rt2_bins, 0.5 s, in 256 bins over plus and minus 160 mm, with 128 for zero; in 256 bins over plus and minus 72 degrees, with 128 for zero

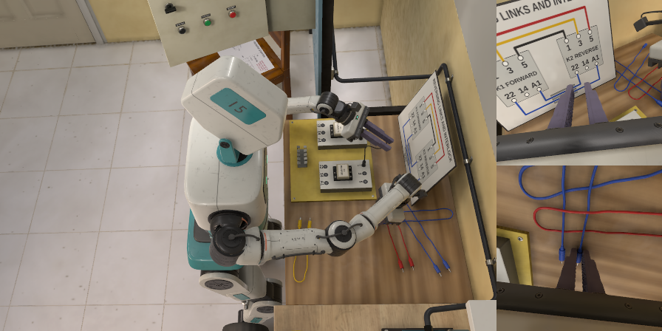R 484 -2 15, -32 -2 -95, 8 -100 0, 11. L 545 237 140, 79 -31 -53, -37 -93 0, 21. Base. Camera 256 -806 1708, -10 53 -84, 99 2 -11

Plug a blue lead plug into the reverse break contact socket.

0 120 125 191 137 122 144 254 118 115 128 129 129 122 194 128 128 128
